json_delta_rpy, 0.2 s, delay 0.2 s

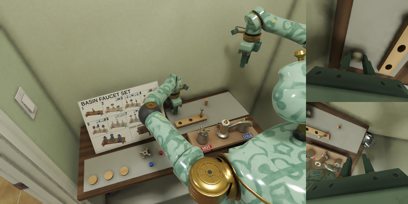R 565 -173 1140, 0 -1 -100, 59 -81 1, 32. L 610 173 874, 0 0 -100, -99 -11 0, 32. Base. Camera -97 381 1675, 71 -9 -70, -23 -97 -10

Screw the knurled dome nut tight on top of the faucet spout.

{"left": {"position": {"x": 0.1, "y": -0.2, "z": 15.6}, "grip": 0.20}}
